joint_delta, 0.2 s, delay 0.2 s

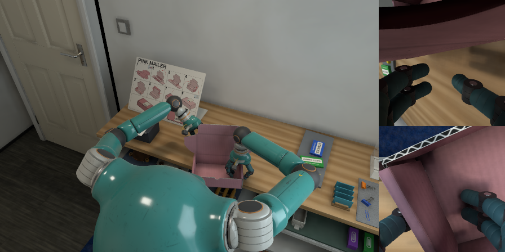R joints 74 38 -70 89 74 -87 -25, 466 -96 841, 0 -4 -100, -1 100 -4, 42, tips 0 -29 145, 12 29 147, -12 30 147. L joints 55 39 -32 81 93 -78 -55, 517 77 928, -1 -70 -71, 0 71 -70, 24, tips 0 20 146, 12 -22 148, -12 -19 147. Torso joints 486. Base. Camera -424 -283 1890, 68 33 -65, 42 -91 -1

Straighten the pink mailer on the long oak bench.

R499493491489492498503503t500500500i500505502m500499501 L476520509549499503519499t500500500i500503499m500500501 B500500500
